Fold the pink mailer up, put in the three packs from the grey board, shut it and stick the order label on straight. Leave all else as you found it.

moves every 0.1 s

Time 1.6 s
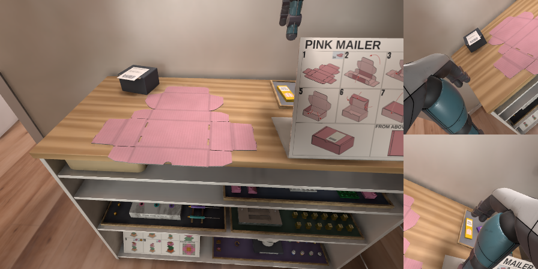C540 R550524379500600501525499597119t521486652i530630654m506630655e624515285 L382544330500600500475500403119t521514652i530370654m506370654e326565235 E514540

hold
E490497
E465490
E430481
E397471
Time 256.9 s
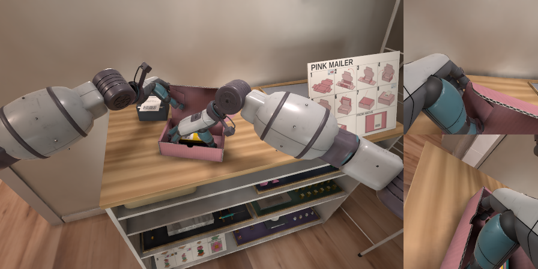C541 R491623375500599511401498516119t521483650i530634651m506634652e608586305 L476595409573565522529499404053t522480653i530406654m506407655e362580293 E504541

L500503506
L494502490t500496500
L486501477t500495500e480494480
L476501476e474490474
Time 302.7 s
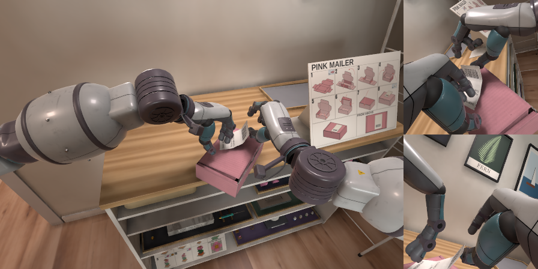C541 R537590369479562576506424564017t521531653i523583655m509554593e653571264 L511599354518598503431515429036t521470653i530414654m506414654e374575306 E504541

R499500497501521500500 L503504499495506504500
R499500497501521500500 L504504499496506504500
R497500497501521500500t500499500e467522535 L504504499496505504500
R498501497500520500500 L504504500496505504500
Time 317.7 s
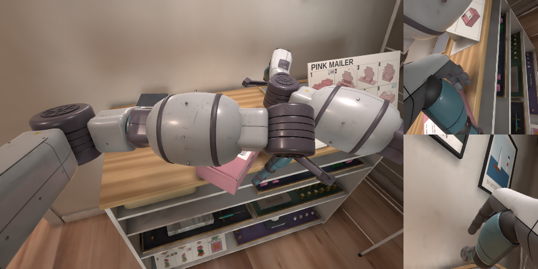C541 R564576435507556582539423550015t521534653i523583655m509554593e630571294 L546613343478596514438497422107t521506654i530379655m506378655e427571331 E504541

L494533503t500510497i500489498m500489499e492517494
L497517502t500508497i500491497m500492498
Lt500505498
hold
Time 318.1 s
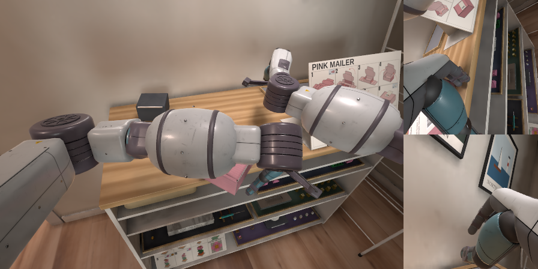C541 R564576435507557582539423550015t521534653i523583655m509554593e630571293 L544622343478596514438497422119t521516651i530369653m506367653e425576329 E504541

Li500496498
L500500500
hold
R500500499
R500500498
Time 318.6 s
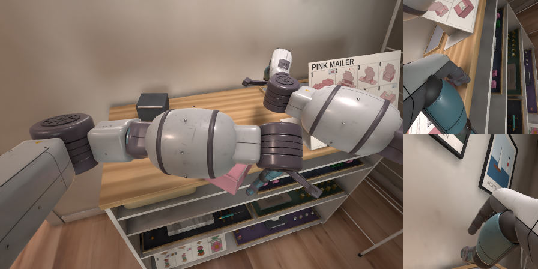C541 R564576435507557582539423550015t521534653i523583655m509554593e630571293 L545622343478597514438497422119t521517650i530372654m506366653e425576329 E504541

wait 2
R500500500
hold
L499500501
L496500505
L492500510
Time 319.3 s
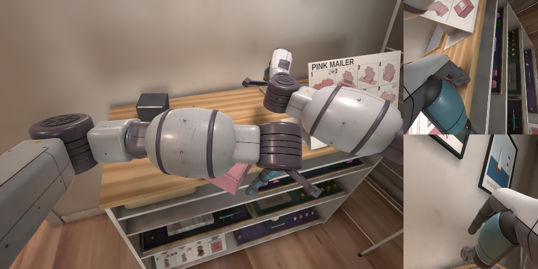C541 R564576435507557582539423550015t521534653i523583655m509554593e630571293 L544622344478597514438497422119t521517650i530372654m506366653e425576329 E504541

L488500512
L485500512
L483500512
L483500512e481495497
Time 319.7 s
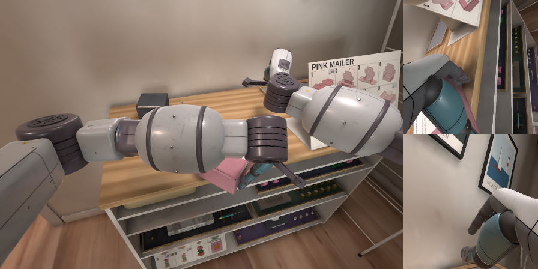C541 R564576435507557582539423550015t521534653i523583655m509554593e630571293 L538621349478597514438497422119t522517650i530372654m506366653e419575328 E504541

L482500512
L482500512
L482501512
L482500512
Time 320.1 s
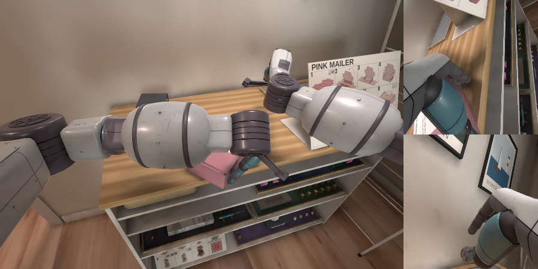C541 R564576435507557582539423550015t521534653i523583655m509554593e630571293 L532622353478597514438497422119t522517650i530372654m506366653e411574326 E504541

L481500512
L481500512
L482500512e482495495
L482500513m500501500e483494495
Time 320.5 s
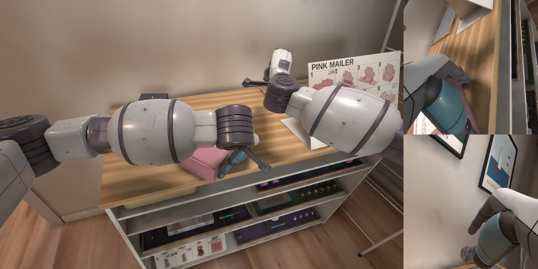C541 R564576435507557582539423550015t521534653i523583655m509554593e630571293 L525622358478597514438497422119t522517650i530372654m506366653e404573324 E504541

L482500513e483495495
L482500512e483497494
L482500511e484497494
L482500512e484496494
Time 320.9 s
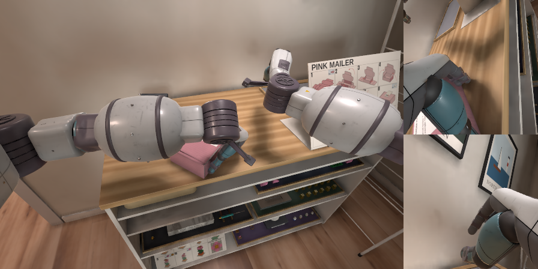C541 R564577435507556582539423550015t521534653i523583655m509554593e630571293 L517622363478597514438497422119t522517650i530372654m506367653e398571322 E504541

L482500512
L482500512m499500501
L482500512
L484500511m499500500
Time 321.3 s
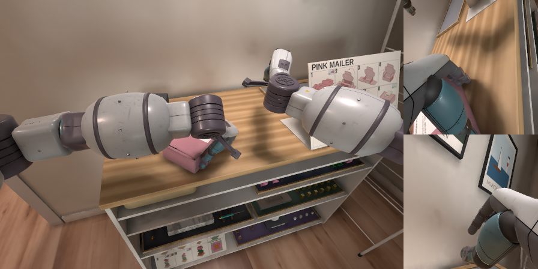C541 R564576435507557582539423550015t521534653i523583655m509554593e630571293 L510622368478597514438497422119t522517650i530372654m506367653e392570319 E504541

L495495504
L507490495
L511478492
L509468495e506483508
